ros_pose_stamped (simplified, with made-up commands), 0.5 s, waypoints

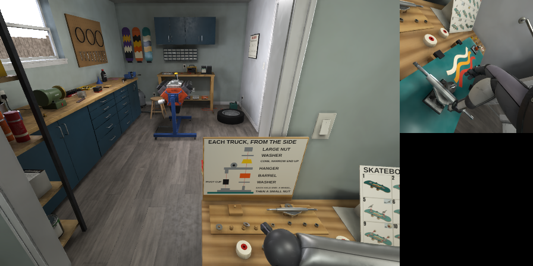R 367 -256 157, 1 -1 -100, -1 -100 1, 72, tips 12 -3 105, 20 82 105, 5 82 105, -9 33 56. Base. Head 0 25. Camera 143 -2 674, 90 0 -43, 0 -100 0
pose: {position: {x: 0.3666, y: -0.2563, z: 0.1568}, orientation: {x: 1.000, y: -0.006, z: 0.005, w: 0.004}}
gripper: {position: 0.0718}
thumb: {thumb_x: 0.0124, thumb_y: -0.0026, thumb_z: 0.1046}
index: {index_x: 0.0202, index_y: 0.0818, index_z: 0.1052}
middle: {middle_x: 0.0053, middle_y: 0.0818, middle_z: 0.1053}
ring: {ring_x: -0.0087, ring_y: 0.0333, ring_z: 0.0556}
base: {forward: 0.0000, left: 0.0000, turn_left: 0.000}
head: {pan: -0.001, tilt: 0.442}

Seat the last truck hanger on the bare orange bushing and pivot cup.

pose: {position: {x: 0.3667, y: -0.2547, z: 0.1571}, orientation: {x: 1.000, y: -0.006, z: 0.005, w: 0.005}}
gripper: {position: 0.0724}
thumb: {thumb_x: 0.0121, thumb_y: -0.0026, thumb_z: 0.1045}
index: {index_x: 0.0202, index_y: 0.0826, index_z: 0.1052}
middle: {middle_x: 0.0052, middle_y: 0.0825, middle_z: 0.1053}
ring: {ring_x: -0.0087, ring_y: 0.0333, ring_z: 0.0557}
base: {forward: 0.0035, left: -0.0435, turn_left: 0.000}
